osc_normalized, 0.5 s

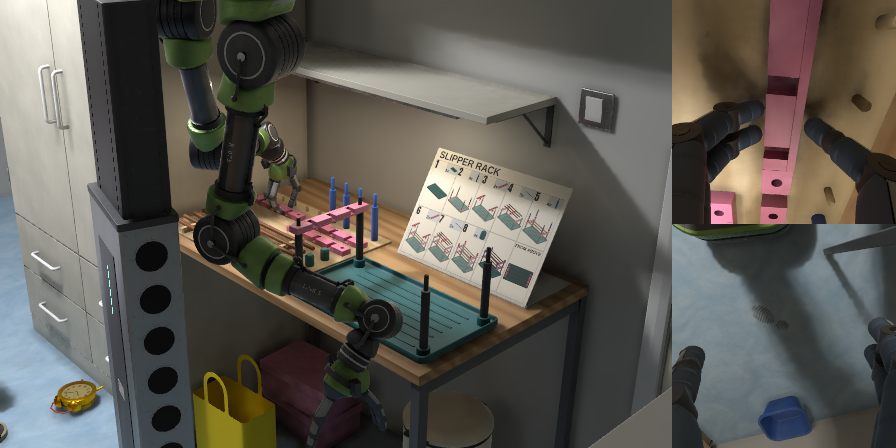R 153 -406 -21, 0 0 -100, 100 0 0, 126, tips 0 -75 146, 12 74 147, -12 74 147. L 462 583 31, 0 -1 -100, 97 26 0, 32, tips 0 25 145, 12 -24 147, -12 -25 146. Base. Camera -502 -1652 1007, 42 82 -39, 89 -45 0

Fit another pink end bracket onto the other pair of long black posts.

[0.000, 0.000, 0.000, 0.000, 0.000, 0.000, -1.00, 0.000, 0.000, 0.000, 0.000, 0.000, 0.000, 0.000, 0.000, 0.000, 0.003, -0.002, -0.002, 0.000, 0.000, 0.000, 0.84, 0.000, -0.118, -0.041, 0.000, 0.087, -0.025, 0.000, 0.087, -0.022, 0.000, 0.000, 0.000]
